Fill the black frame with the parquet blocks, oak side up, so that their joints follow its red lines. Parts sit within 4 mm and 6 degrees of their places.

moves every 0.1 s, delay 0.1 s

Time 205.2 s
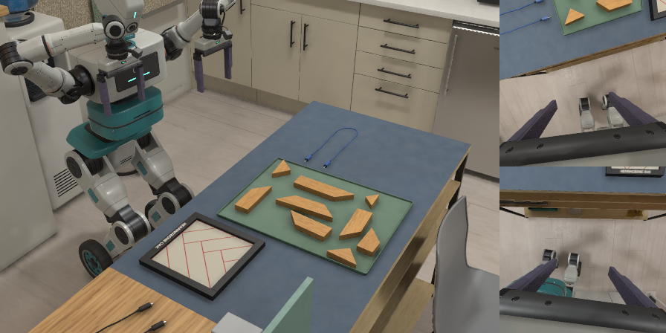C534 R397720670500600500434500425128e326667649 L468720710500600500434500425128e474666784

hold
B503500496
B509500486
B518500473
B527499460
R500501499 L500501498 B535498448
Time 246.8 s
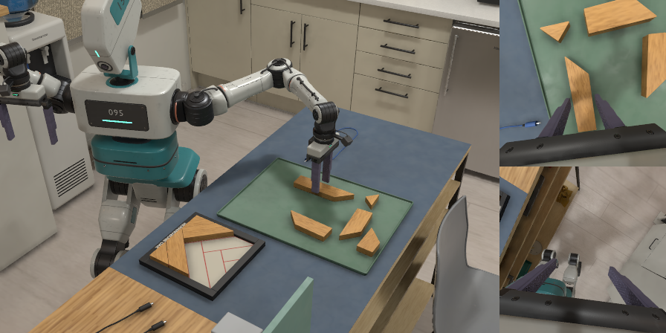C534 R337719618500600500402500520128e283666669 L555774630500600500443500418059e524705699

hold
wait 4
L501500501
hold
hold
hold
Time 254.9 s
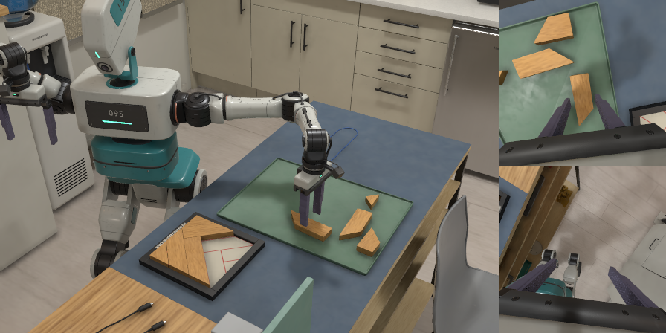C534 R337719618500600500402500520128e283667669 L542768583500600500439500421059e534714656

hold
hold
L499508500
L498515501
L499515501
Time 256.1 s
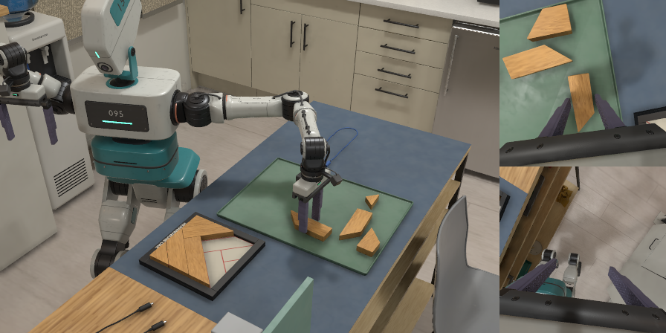C534 R337719618500600500402500520128e284667669 L541775583500600500439500421059e535714657

hold
L501500500500500500460
L501500500500500500490
L500498500500500500490
L500488500500500500490
L499478500
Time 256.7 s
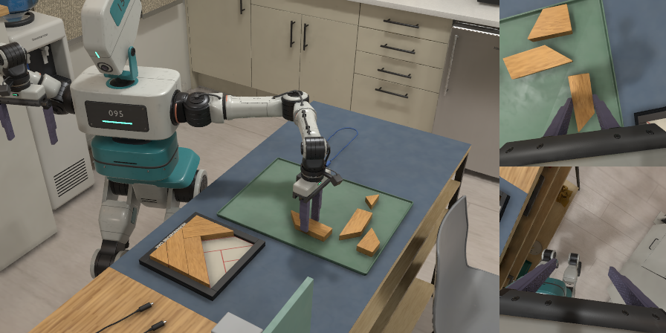C534 R337719618500600500402500520128e284667669 L542774583500600500439500421048e535714657

L495475499500504500500
L490477497500510500500
L480481494500521500500
L470486492500531500500
L464491490501538500500
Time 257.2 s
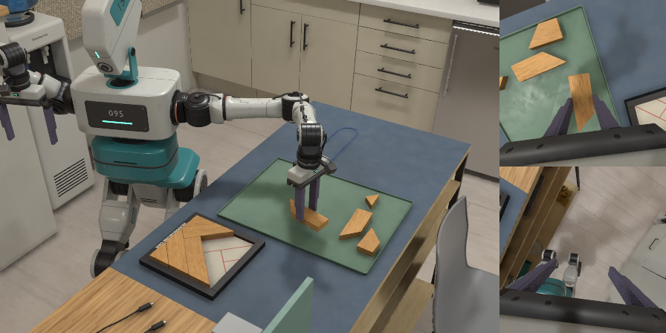C534 R337719618500600500402500520128e284667669 L535762581500600500422500437048e534715653

L461496490501541500500
L460499490500541501500
L460500489500541501500
L461500489500541500500
L461500489500541500500
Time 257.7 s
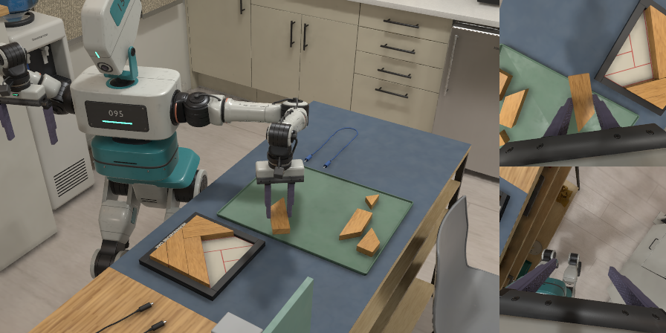C534 R337719618500600500402500520128e284667669 L514760575500600500400500510048e532717643

L461500490500542501500e494501478
Re499498500 L461500490500542501500e492499477
L461502489500541500500e490501476
L461504489500541500500e490504474
L463508490500539500500e490504477
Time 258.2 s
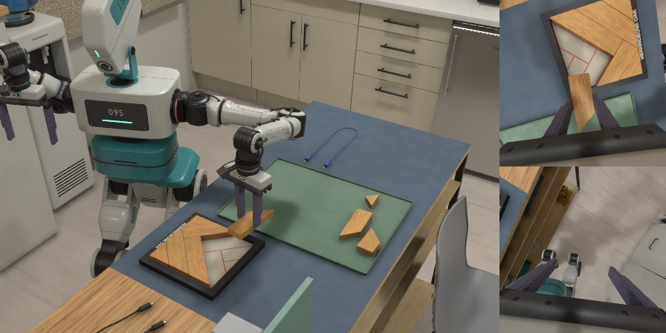C534 R337720618500600500402500520128e283666669 L492761570501600500437500578048e528718629

L467511491500535501500e490503479
L476511494500525501500
L486509496499514500500
L494506499499506500500
hold
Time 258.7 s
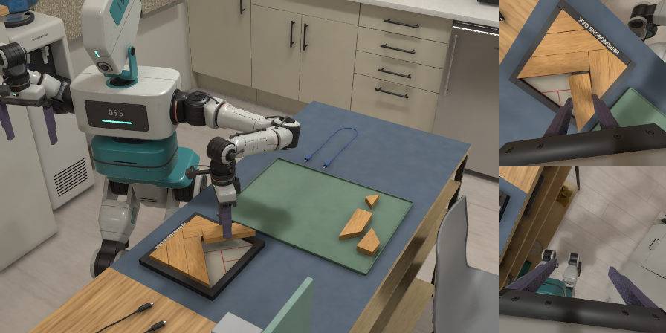C534 R337719618500600500402500520128e283666669 L479766566501600500480500598048e524719623

hold
hold
L500501500501500500500
L500504500
L500508500
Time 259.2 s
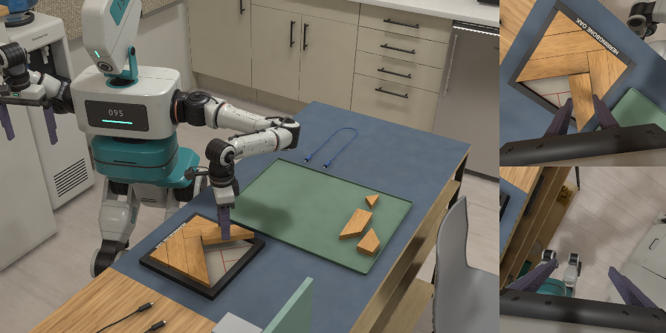C534 R337719618500600500402500520128e283666669 L479767566500600501481499598048e524720623

L500511500
L500511500
L500509500
L499505501
L499502502
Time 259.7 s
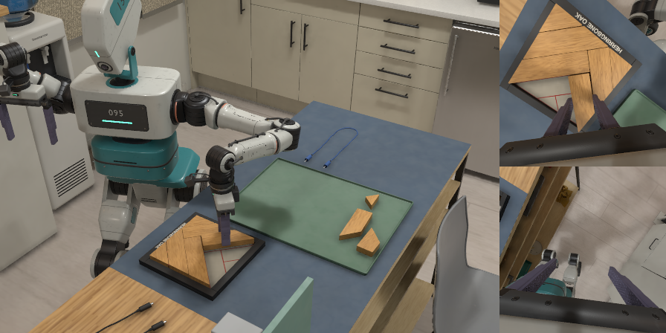C534 R337719618500600500402500520128e283666669 L479772567500600501481500598048e524721624

L499501502
hold
L500500500
hold
L500500500500500500511
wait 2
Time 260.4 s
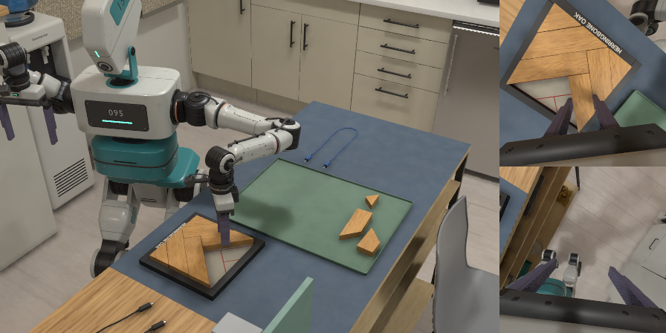C534 R337719618500600500402500520128e283666669 L478773567500600500481500598048e525721624

hold
L501498500
L507487501500499500500
L516476503500496500500
L532475506500492500500
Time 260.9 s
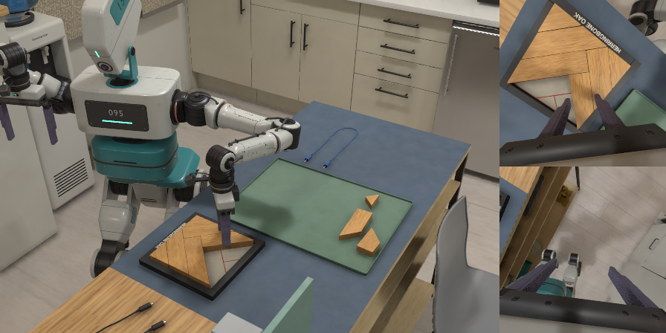C534 R337719618500600500402500520128e283666669 L481769567500600500479500598059e525719625

L547481509500489500500
L557489510500486500500
L561495512500485500500
L562498512500485500500
L563500512500484500500
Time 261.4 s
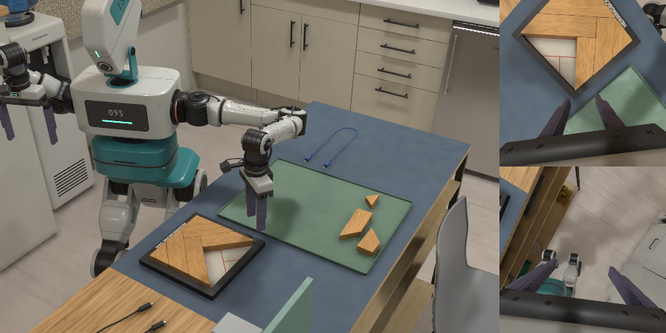C534 R337719618500600500402500520128e283666669 L508762572499600500457499590059e532716642

L563500511500484499500
L563500511500485499500
L562500512500485499500
L563501512500484499500
L562503511500484499500
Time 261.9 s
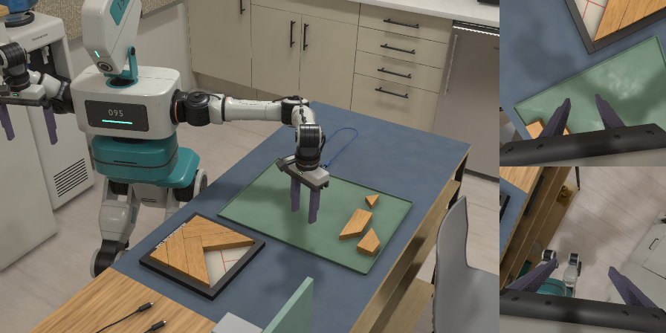C534 R337719618500600500402500520128e283666669 L543761579499600500432499574059e534715650

L562505510500485499500
L559509509500486499500
L553512508500487498500
L538512506500491498500
L522510503500495499500
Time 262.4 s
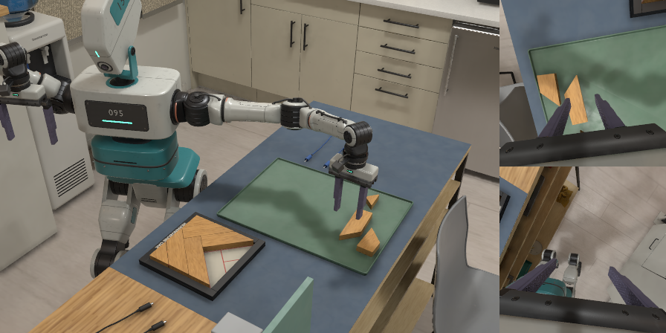C534 R337719618500600500402500520128e283666669 L574766585499600500415499553059e533716643

L510506500
L503502499500499498500
hold
hold
hold
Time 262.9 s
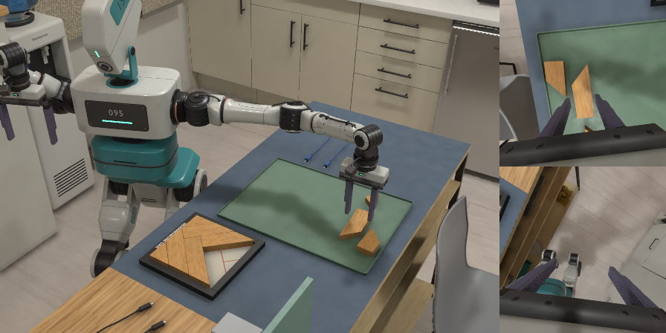C534 R337719618500600500402500520128e283666669 L578768585500600500413500550059e532716643

hold
L499509499
L499516499
L500516500
L500511500500500501500
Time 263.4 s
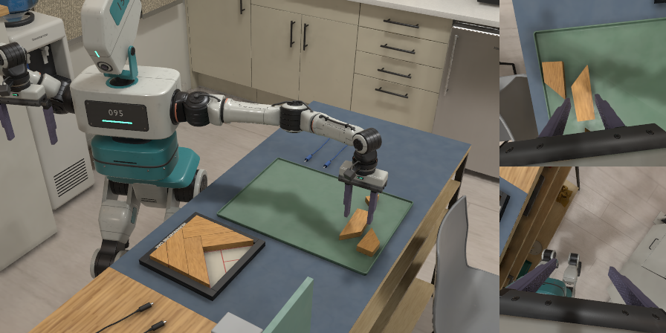C534 R337719618500600500402500520128e283666669 L578772585500600501413500550059e533716644

L500506500
hold
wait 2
L500499500500500500460
L500500500500500500460
L500500500500500500460
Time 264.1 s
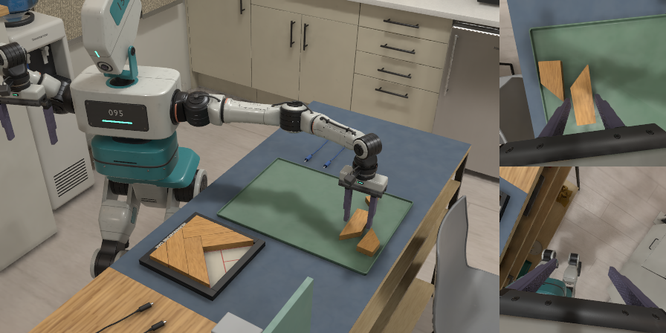C534 R337719618500600500402500520128e283666669 L578775585499600500413499550059e533716644

hold
L500500500500500500460
L500500500500500500490
L500498500500500500490
L500488500500500500490
L498478499
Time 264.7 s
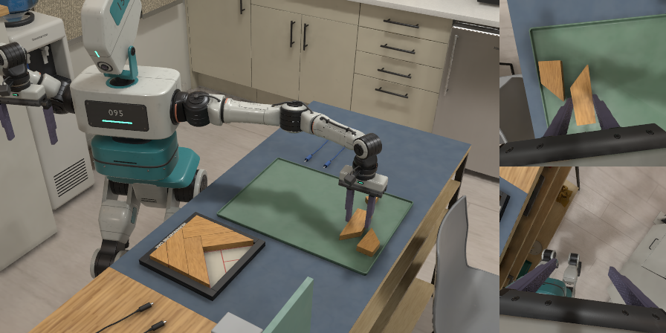C534 R337719618500600500402500520128e283666669 L578774585499600501413499550048e532716643

L493475497500499499500
L486477494500498500500
L471481488500494500500
L456486482500491500500
L447491479500490500500
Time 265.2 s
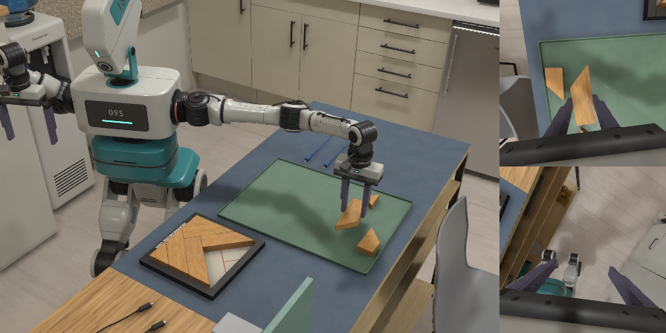C534 R337719618500600500402500520128e283666669 L568762581500600500410500544048e533716644

L443496478500489501500
L441499476500489501500
L441500476500488502500
L441501476500488502500
L441501476500489501500
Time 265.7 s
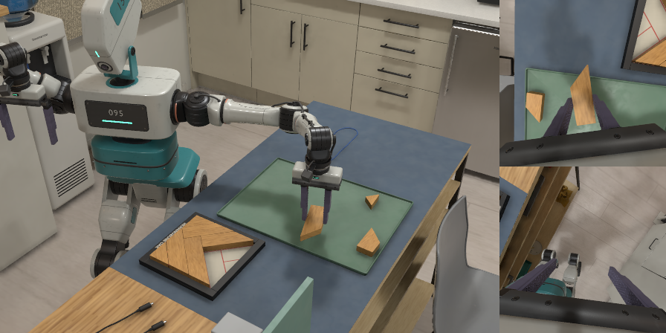C534 R337719618500600500402500520128e283666669 L537760569500600500403500524048e531717638

L441500476500489501500
L442500476500488501500
L442500476500488501500e485503467
L442500476500489500500e481503466
L442501476500489500500e477505464
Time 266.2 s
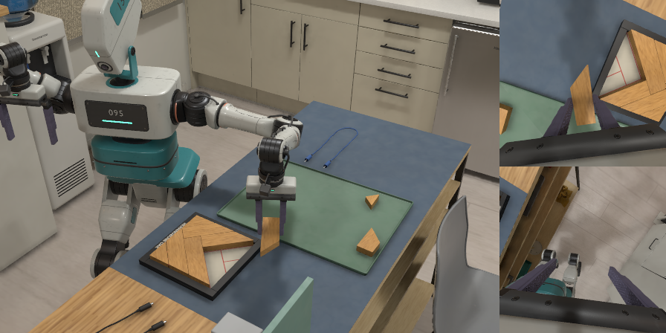C534 R337719618500600500402500520128e283666669 L505760556500600500400500503048e523720621

L443505477500489500500e476501466
L446508478499489501500e477499471
L451510480499490501500e477503475
L465511486500493500500e482503482
L480510492500496500500e490503491
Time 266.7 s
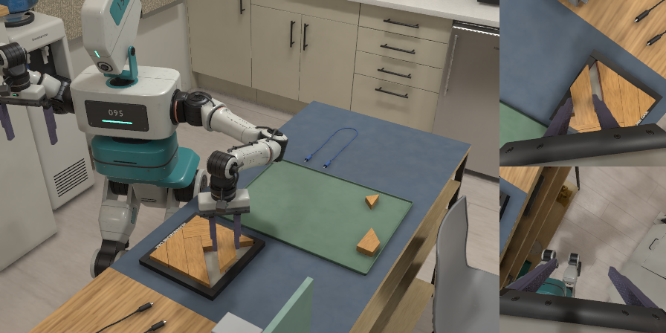C534 R337719618500600500402500520128e283666669 L476764544500600500401500484048e510721605

L492505496
hold
L500500500
hold
hold
L501503501
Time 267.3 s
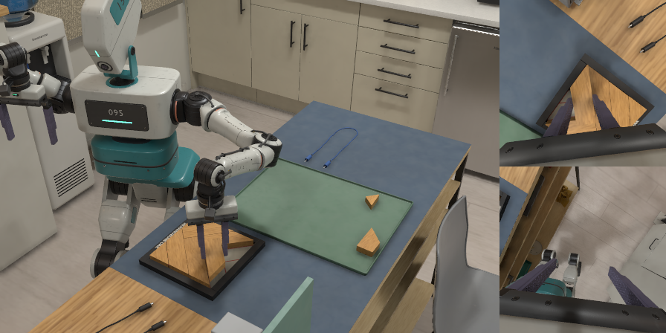C534 R337719618500600500402500520128e283666669 L473766543500600500402500481048e509722604

L500506502499499500500
L500508501
L500509500
L500507501
L499505501
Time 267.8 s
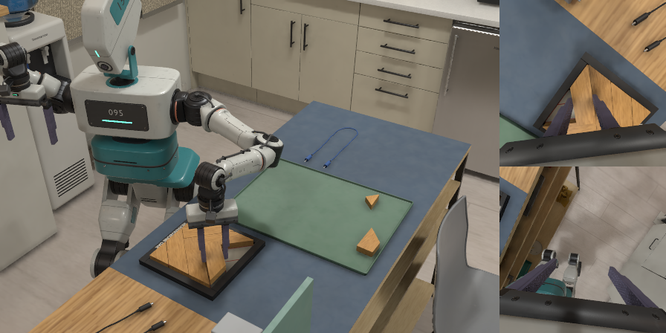C534 R337719618500600500402500520128e283666669 L473770543500600499402500481048e510724606

L499504500
L499505500
L499504500
L500502499
L500501499
